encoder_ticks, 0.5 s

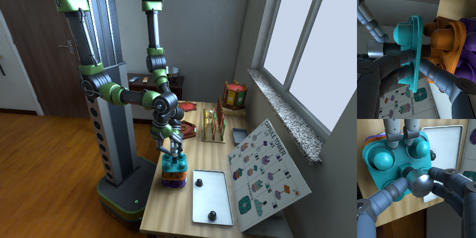R joints -6 -1 97 -7 -109 -25, 480 -167 180, 37 20 -91, 79 45 42, 26, tips 0 -19 145, 12 23 147, -12 26 146. L joints -31 -2 62 41 -28 -58, 455 -118 117, 52 -84 -14, -7 12 -99, 3, tips 0 10 145, 12 -10 146, -12 -12 146. Torso joints 792. Base. Camera 809 -676 722, -44 73 -53, 85 53 3
1979,2032,3149,1974,811,1768,26,0,-19,145,12,23,147,-12,26,146,1694,2030,2755,2513,1733,1383,3,0,10,145,12,-10,146,-12,-12,146,792,0,0,2048

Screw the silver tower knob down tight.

1915,2055,3123,2188,876,2706,12,0,-11,142,12,17,145,-12,18,145,1693,2029,2757,2508,1730,1388,0,0,-5,138,12,-1,143,-12,1,140,792,0,0,2048
